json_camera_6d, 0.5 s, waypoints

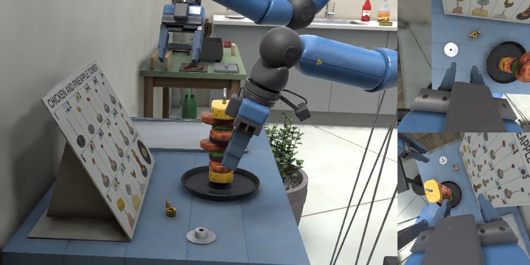R -47 -177 1188, -13 96 -26, -98 -9 17, 69. L 61 48 965, -37 87 32, 12 -29 95, 36. Base. Camera 474, 3 -95 -30
{"right": {"position": [-0.047, -0.177, 1.188], "rotation": [-0.138, -0.278, -0.951, -0.982, -0.087, 0.167], "gripper": 0.069}, "left": {"position": [0.061, 0.048, 0.965], "rotation": [-0.921, -0.390, -0.002, 0.123, -0.294, 0.948], "gripper": 0.036}, "base": [0.000, 0.000, 0.000]}

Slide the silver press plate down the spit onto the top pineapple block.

{"right": {"position": [-0.047, -0.177, 1.188], "rotation": [-0.137, -0.278, -0.951, -0.982, -0.087, 0.167], "gripper": 0.069}, "left": {"position": [0.061, 0.120, 0.989], "rotation": [-0.920, -0.391, -0.003, 0.122, -0.293, 0.948], "gripper": 0.036}, "base": [0.000, 0.000, 0.000]}
